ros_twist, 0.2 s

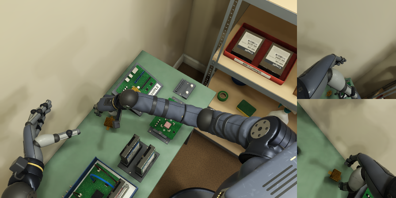R 635 -187 97, 0 -1 -100, 98 22 -1, 58, tips 15 10 124, 24 83 125, 6 83 125, -10 40 66, -22 39 60. L 593 10 540, -22 -92 -31, -97 23 0, 96, tips 15 12 123, 21 -106 124, 4 -106 125, -13 -107 122, -28 -104 102. Camera 251 147 1251, 21 -38 -90, -88 -48 0

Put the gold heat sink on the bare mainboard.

right_twist: {linear: {x: 0.018, y: 0.015, z: -0.101}, angular: {x: 0.00, y: 0.00, z: 0.03}}
right_gripper: {position: 0.057}
right_thumb: {thumb_x: 0.000, thumb_y: 0.000, thumb_z: 0.000}
right_index: {index_x: 0.000, index_y: 0.000, index_z: 0.000}
right_middle: {middle_x: 0.000, middle_y: 0.000, middle_z: 0.000}
right_ring: {ring_x: 0.000, ring_y: 0.000, ring_z: 0.000}
right_little: {little_x: 0.000, little_y: 0.000, little_z: 0.000}
left_twist: {linear: {x: 0.000, y: 0.000, z: 0.000}, angular: {x: 0.00, y: 0.00, z: 0.00}}
left_gripper: {position: 0.096}
left_thumb: {thumb_x: 0.000, thumb_y: 0.000, thumb_z: 0.000}
left_index: {index_x: 0.000, index_y: 0.000, index_z: 0.000}
left_middle: {middle_x: 0.000, middle_y: 0.000, middle_z: 0.000}
left_ring: {ring_x: 0.000, ring_y: 0.000, ring_z: 0.000}
left_little: {little_x: 0.000, little_y: 0.000, little_z: 0.000}
